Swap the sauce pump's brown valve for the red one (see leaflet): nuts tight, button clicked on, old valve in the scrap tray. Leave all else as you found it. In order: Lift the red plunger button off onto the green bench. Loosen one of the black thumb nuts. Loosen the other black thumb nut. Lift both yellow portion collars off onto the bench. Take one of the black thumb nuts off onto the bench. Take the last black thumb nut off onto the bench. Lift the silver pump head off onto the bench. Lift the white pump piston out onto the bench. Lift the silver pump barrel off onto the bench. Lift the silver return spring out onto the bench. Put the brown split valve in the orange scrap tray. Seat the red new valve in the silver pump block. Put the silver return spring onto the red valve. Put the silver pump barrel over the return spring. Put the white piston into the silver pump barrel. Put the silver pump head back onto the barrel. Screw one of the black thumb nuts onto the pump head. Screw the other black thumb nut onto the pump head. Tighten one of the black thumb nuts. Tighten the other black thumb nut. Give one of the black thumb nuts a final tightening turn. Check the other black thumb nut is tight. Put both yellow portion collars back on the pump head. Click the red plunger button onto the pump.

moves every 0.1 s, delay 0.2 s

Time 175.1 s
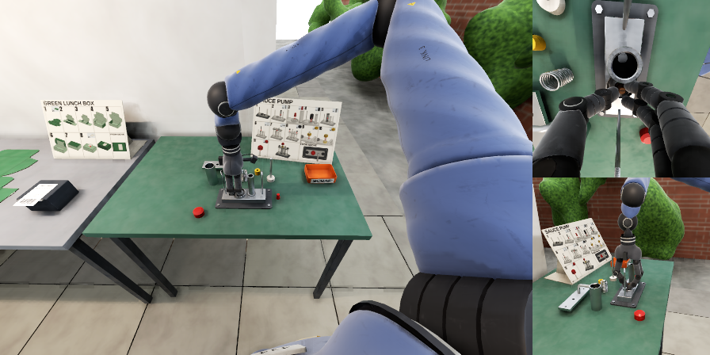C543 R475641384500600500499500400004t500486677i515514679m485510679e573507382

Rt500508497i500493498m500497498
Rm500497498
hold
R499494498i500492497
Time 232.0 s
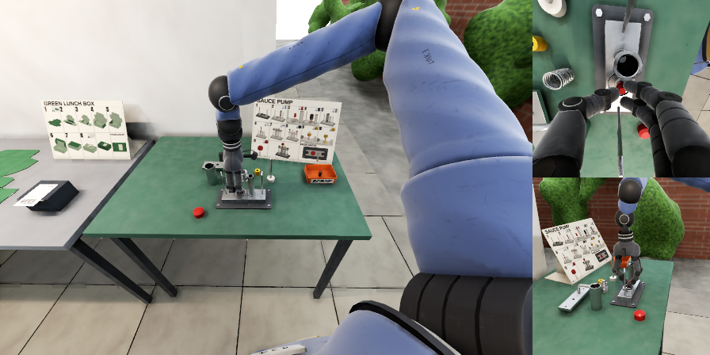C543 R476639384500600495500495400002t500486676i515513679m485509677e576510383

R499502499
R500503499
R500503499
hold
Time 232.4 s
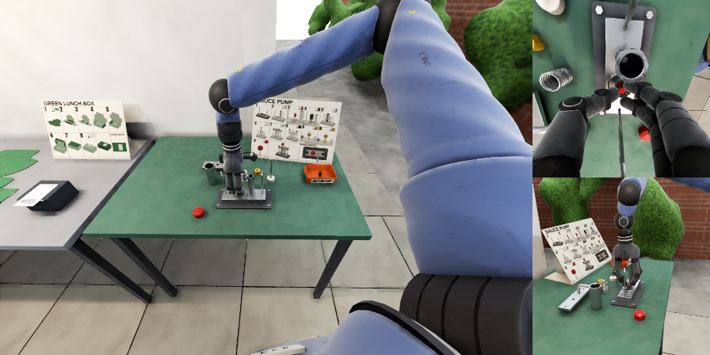C543 R475640384500600495499495400002t500486676i515513679m485509677e575511383

hold
Rt500503499i500495498
Rt500501499i500498499
Rt500499500i500501500
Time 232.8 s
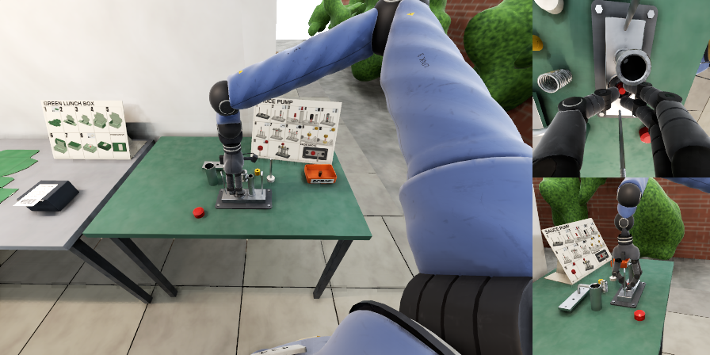C543 R476641384500600496499496400002t500486676i515512679m485509677e575512383

Rt500498500i500502500m500502500
Rt500497500i500503500m500504500
Rt500496500i500504500m500505500
Rt500492500i500509500m500510501
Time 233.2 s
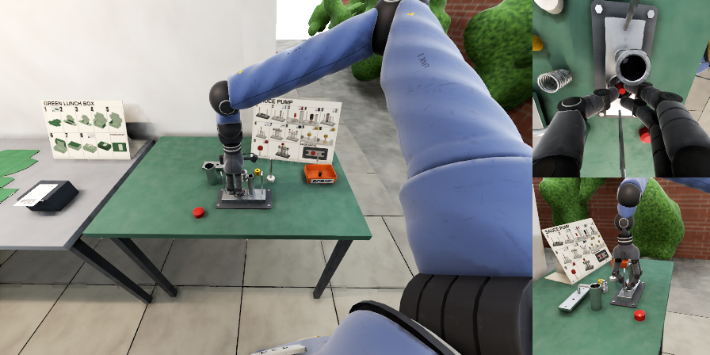C543 R476641384500600496500496400005t500485676i515514679m485509677e575512383

Rm500510501
Ri500505499
hold
hold
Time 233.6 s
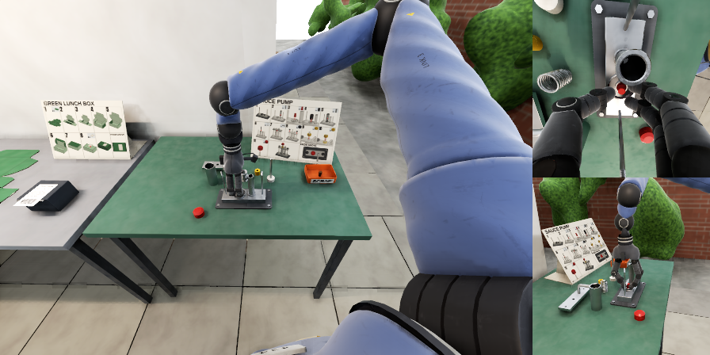C543 R476642384500600496499496400020t500478676i515521679m485518677e575512383

hold
R499491499t500497500i500503500m500504500
R499482500t500489500i500511500m500512500
R500474504t500489500i500511500m500512500
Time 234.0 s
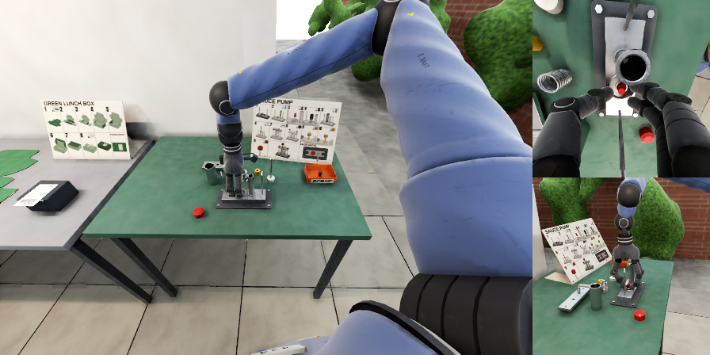C543 R476641384500600495499495400024t500476676i515523678m485522678e575512383

R501470512e505484493
R503478526e503488495
R504489538
R505502543501500499500
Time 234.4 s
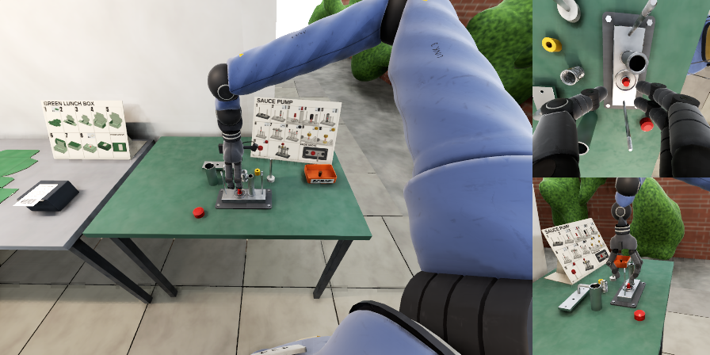C543 R476630389499600496500496400047t500465676i515534678m485534678e577506381

R504509543
R503513535
R503514526e495510504
R501509514
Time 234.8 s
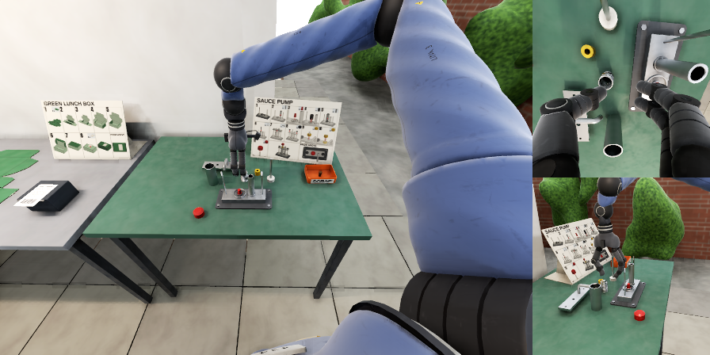C543 R478632408500600495500495400048t500464676i515534678m485534678e576507381

R500504504
R500500500
hold
hold
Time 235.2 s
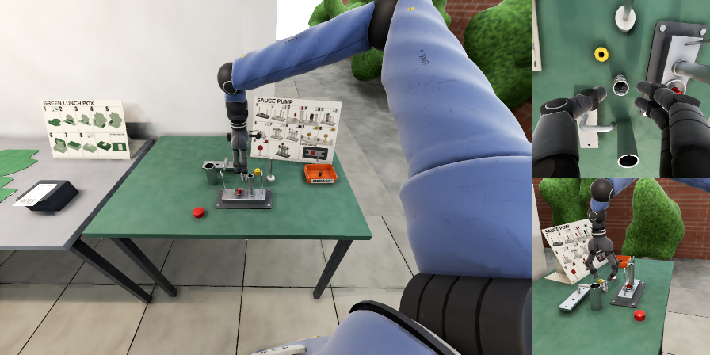C543 R479636414500600496500496400048t500464676i515534678m485534678e574509382

hold
R499505499
R499512500501500501500
R499518500
R500518499
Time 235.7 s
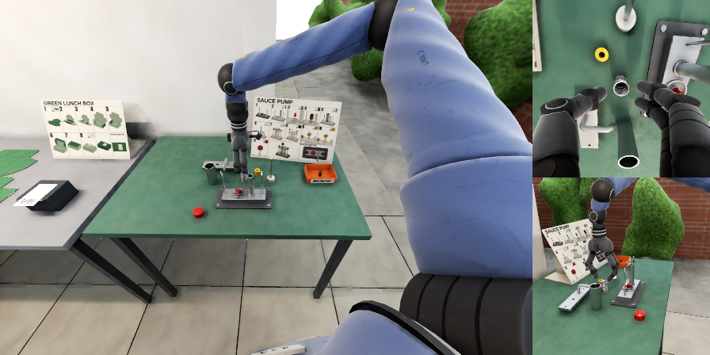C543 R479637414500600497500497400048t500464676i515534678m485534678e574510383

R500513498
R499506498
hold
hold
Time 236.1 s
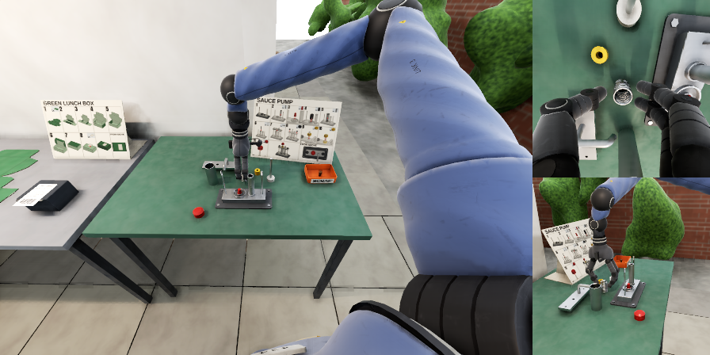C543 R479645414500600497500497400048t500464676i515534678m485534678e574515384

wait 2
Rt500508500i500492500m500492500
Rt500512500i500489500m500489500
Rt500507500i500493500m500493500
Rt500509498i500493499m500493499
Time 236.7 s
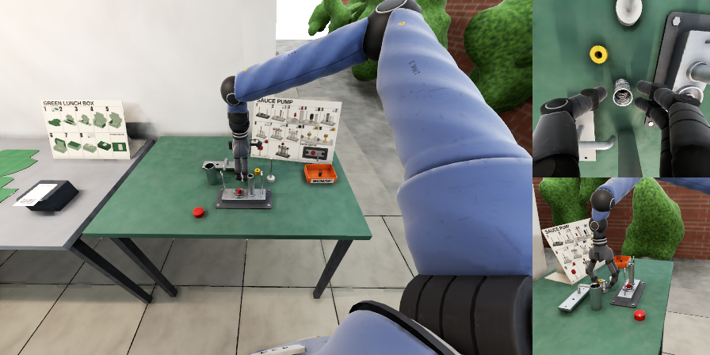C543 R479645414499600497500497400045t500466676i515533678m485533678e574515385

R500499499t500502500i500498500m500498500
Rt500508498i500494499m500494499
Rt500517494i500487496m500487496
Rt500524489i500481493m500481493
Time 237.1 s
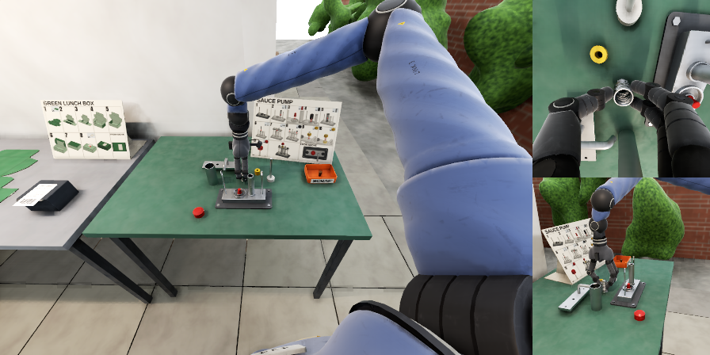C543 R479645414499600497500497400026t500476676i515524678m485524678e574515385

R499494499t500520491i500484494m500484494
R499487499t500518493i500485495m500485495
R499477495t500516495i500486496m500486496e500487496
R499467488t500515495i500487496m500487496e502481493
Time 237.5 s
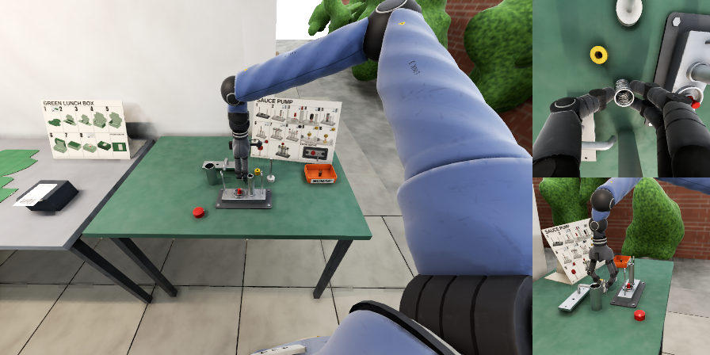C543 R479645414499600497500497400022t500479675i515523677m485523677e575515384

R499461480t500515495i500488496e505480492
R498463472t500513495i500490497m500490497e506482492
R497468466t500511496i500491497m500491497e506484492
R497474462499500499500t500510497i500492498m500492498e505487493
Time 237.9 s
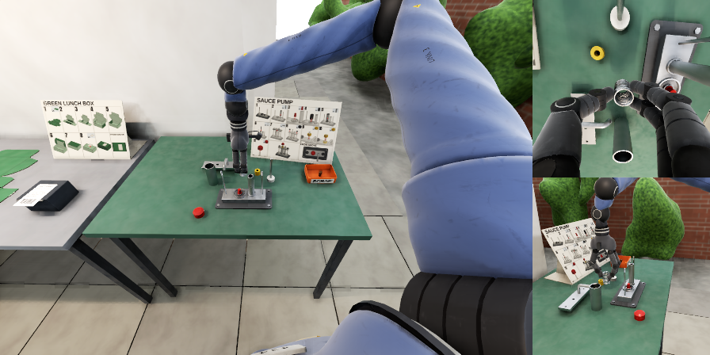C543 R479632410499600498500498400022t500478676i515523677m485523677e577507381

R497483460t500509497i500493498e503492496
R497496461m500493498e501498499
R498509469t500508497i500494498
R498519481t500507497m500494498
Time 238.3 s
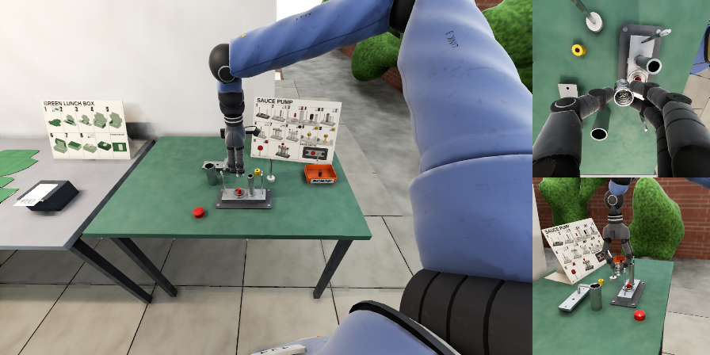C543 R477621394500600498499498400023t500477676i515523678m485523678e580500378

R498519490t500506498
R499512496i500495498
R500504498t500508497i500494498
Rt500509497m500493498
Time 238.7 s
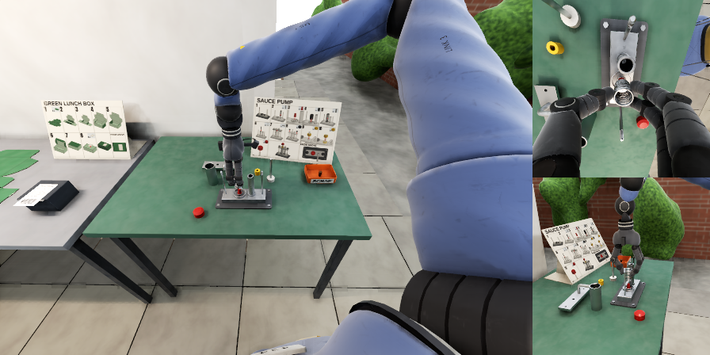C543 R477628385500600497499497400024t500477676i515523678m485523678e578503380

R499498498i500493498
Rt500510497
hold
hold
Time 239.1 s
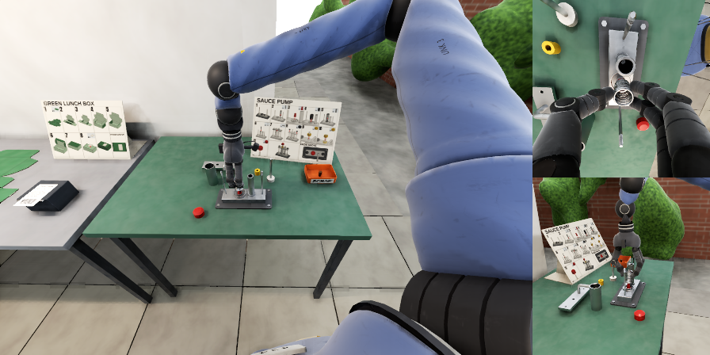C543 R477629384500600497499497400024t500477676i515523677m485523678e578504380

R499503499
R499507500t500508497
R499510500
R500511499i500494498m500494498
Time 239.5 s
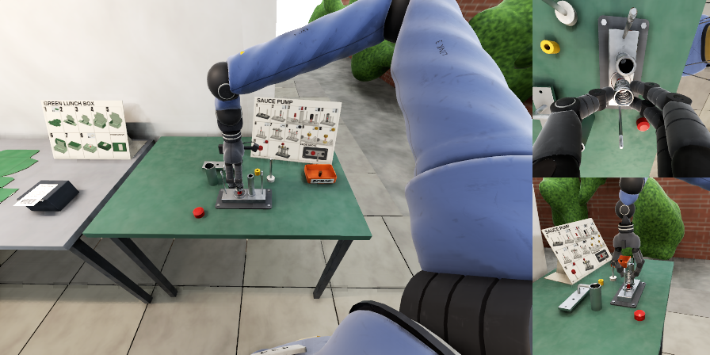C543 R477631385500600497499497400023t500477676i515523678m485523678e578505380

R500508499
R499503499
R499500498m500493498
hold
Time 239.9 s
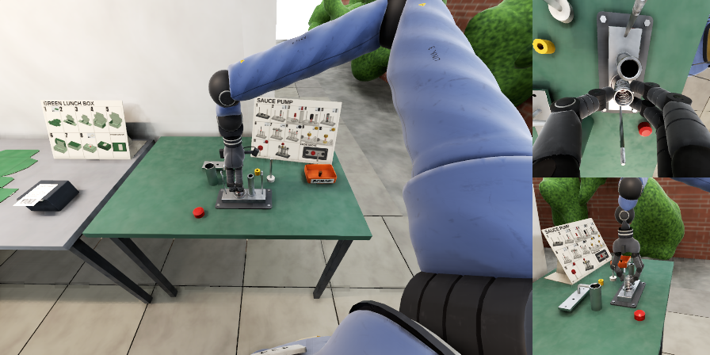C543 R477635385500600497499497400024t500477676i515523678m485523678e577508382

hold
hold
R500500499
R500502499e499500500
R499504499e499501501
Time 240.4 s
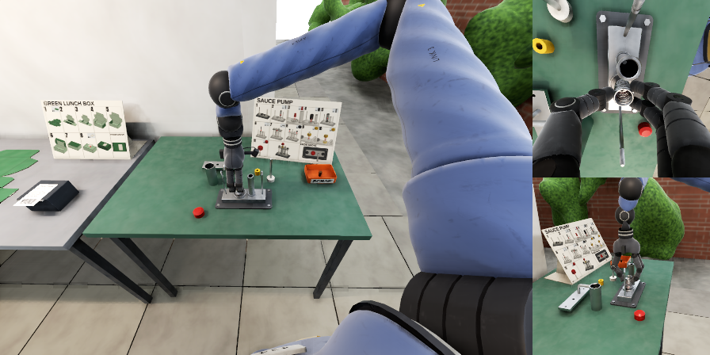C543 R477635385500600497499497400023t500477676i515523678m485523678e577508382

R499504499
R499504499
hold
hold
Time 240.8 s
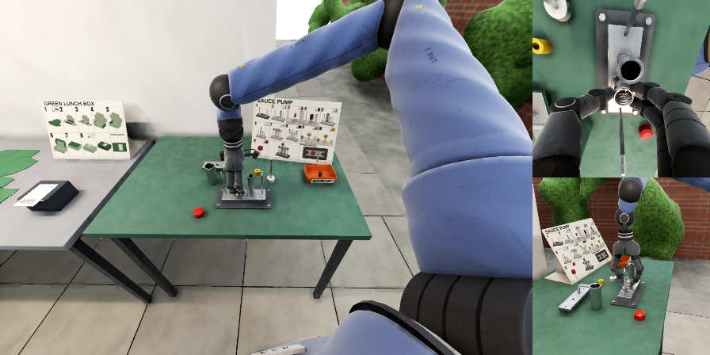C543 R477638385500600497499497400023t500477676i515523678m485523678e577508382

hold
Rt500507498i500495499m500494499
Rt500503499i500498499m500498499
Rt500499500i500501500m500501500
Rt500498500i500502500m500502500
Rt500497500i500503500m500503500
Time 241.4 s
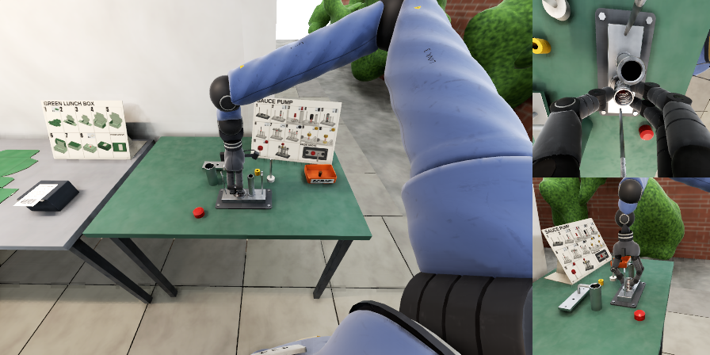C543 R477638385500600497499497400024t500477676i515523678m485523678e576509382

Rt500496500i500504500m500504500
Rt500490500i500510500m500510500
Rt500491500i500508500m500508500
hold
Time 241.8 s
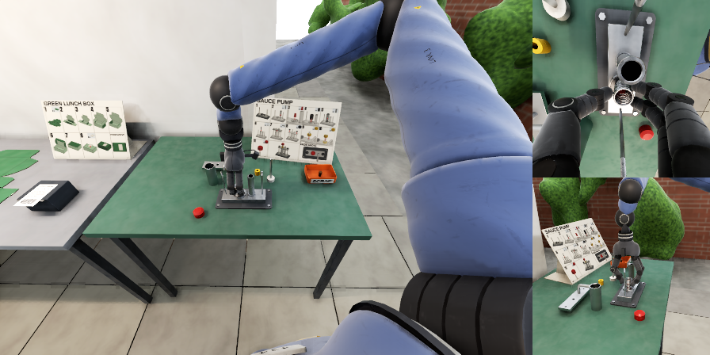C543 R477638385500600497499497400031t500474676i515527678m485527678e576509382

hold
Rt500499500
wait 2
R500491498t500495500i500505500m500505500
R500481499
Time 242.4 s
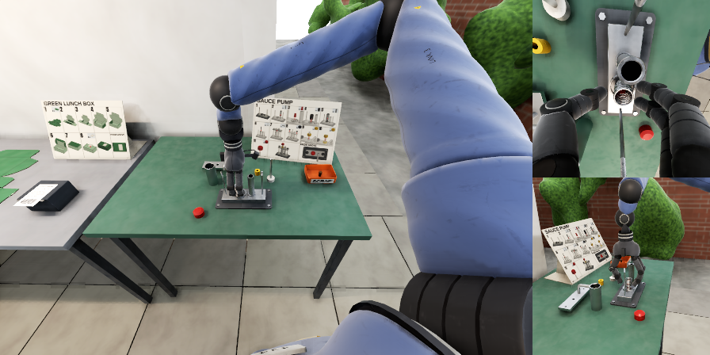C543 R477638385500600497499497400048t500464676i515534678m485535678e576509382

R498467499
R496456500t500498500e504478490
R491453505e498475489
R484457511501500500500e489478491
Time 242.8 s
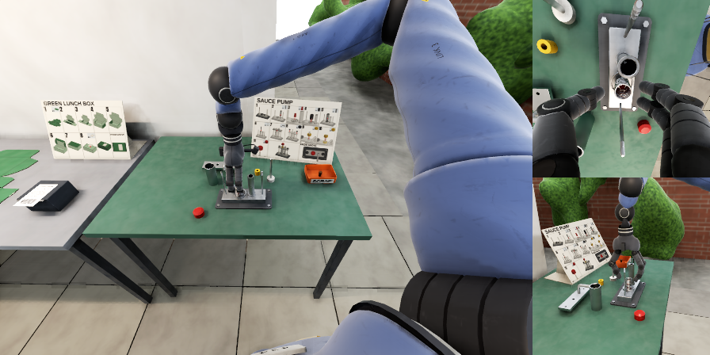C543 R477630385500600497500497400056t500460676i515539678m485539678e578505380

R474468517
R466480523
R462494526501500499500
R462505526
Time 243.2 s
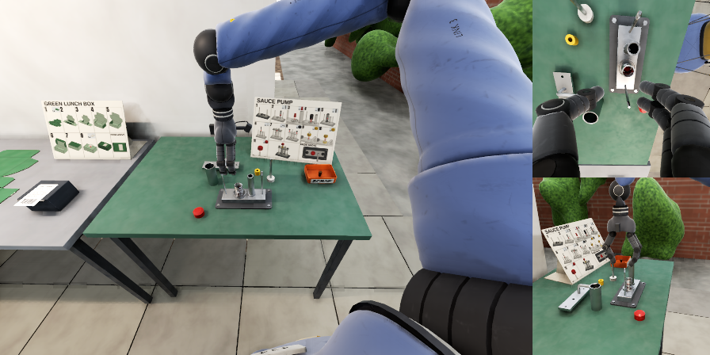C543 R469612390499600498500498400058t500459676i515539678m485539678e573495377

R463514525502500500500e459510506
R466520523
R473523518
R480523513502500501500
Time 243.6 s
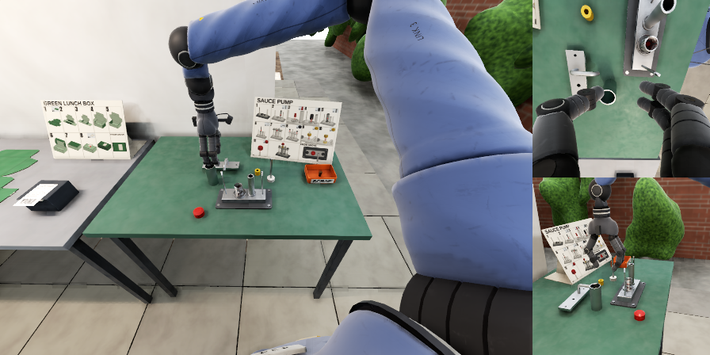C543 R453614402500600498500498400058t500459676i515539678m485539678e555496378

R489515507
R496507501
hold
hold
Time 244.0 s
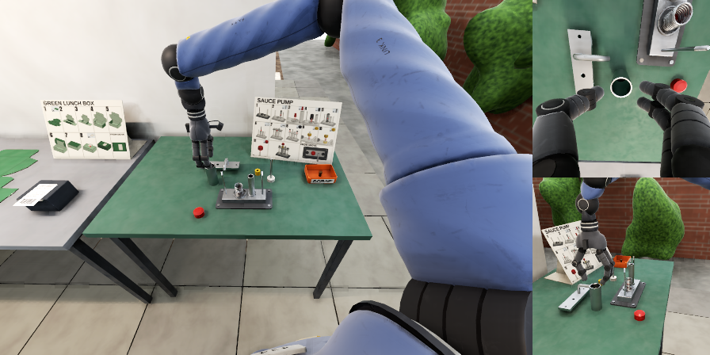C543 R444623408500600499500499400058t500459676i515539678m485539678e545503380

hold
hold
R500509499
R501519499
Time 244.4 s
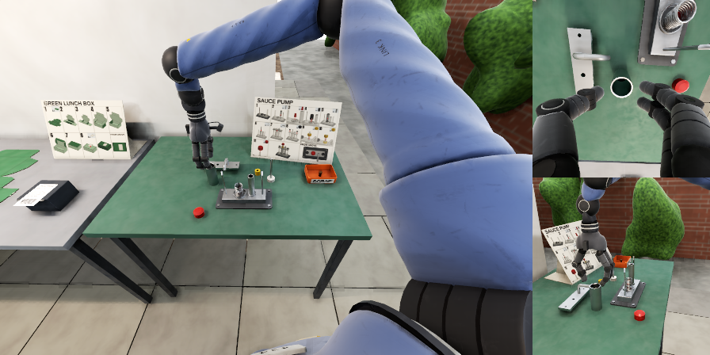C543 R444624409500600500500500400058t500459676i515539678m485539678e545503381

R501528499e496517506
R500531499
R499522498
R499509498
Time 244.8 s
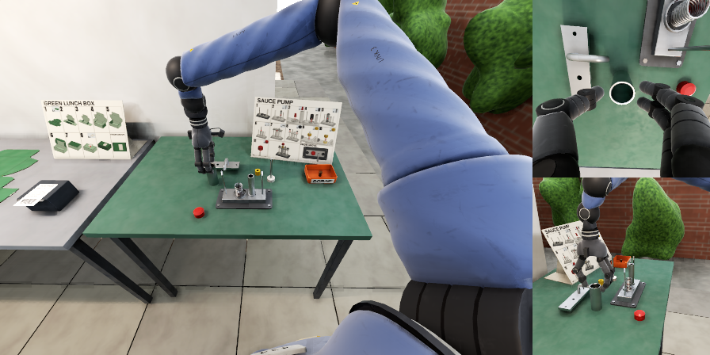C543 R444632409500600500500500400058t500459676i515539678m485539678e544507382

R500501498501500500500
hold
R500499499
hold
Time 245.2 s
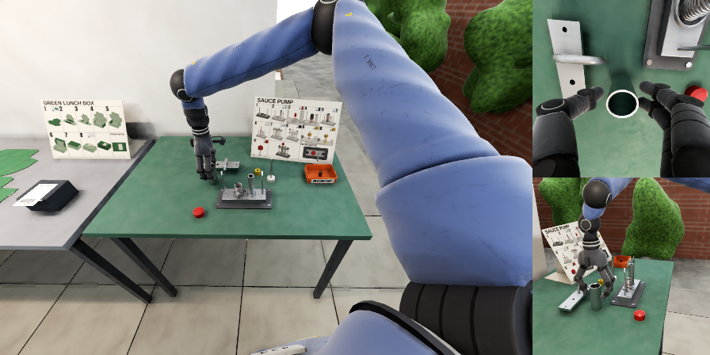C543 R444638408500600500500500400058t500459676i515539678m485539678e543511383

hold
hold
Rt500508500i500492500m500492500
Rt500512500i500488500m500488500
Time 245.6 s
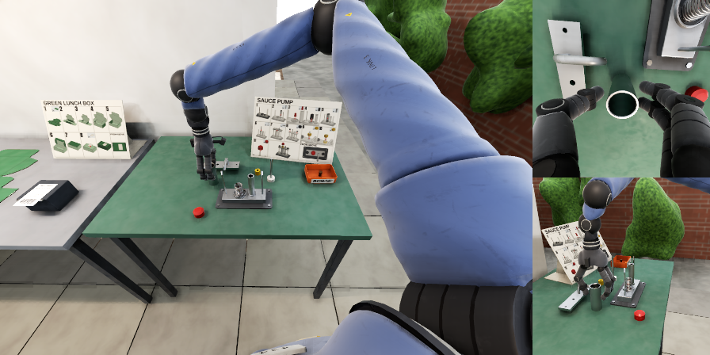C543 R444638408500600500500500400058t500459676i515539678m485539678e543511383

Rt500511500i500489500m500489500
Rt500508498i500494499m500493499
Rt500519493i500486495m500486495
Rt500531487i500477492m500477492
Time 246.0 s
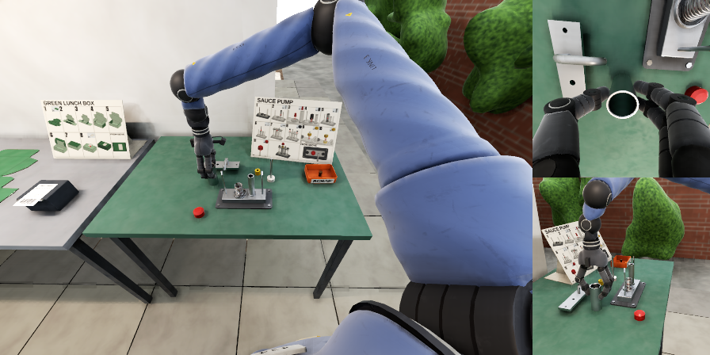C543 R444638409500600500500500400037t500469677i515529678m485529678e543511384

R499494499t500528488i500479492
R499486499t500528488i500477492m500477492
R502474497t500527489i500478493
R505461494t500526490m500478493
